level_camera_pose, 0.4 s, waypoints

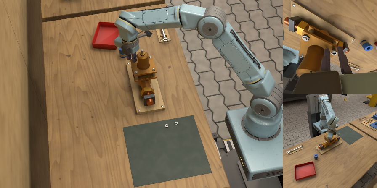R -96 1321 1294, 6 100 -4, -78 8 62, 18. Base. Camera 1480, -4 77 64, 100 5 0
R476830573506600496422508562018 B500500500

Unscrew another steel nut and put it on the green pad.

R476830574503600499476502597018
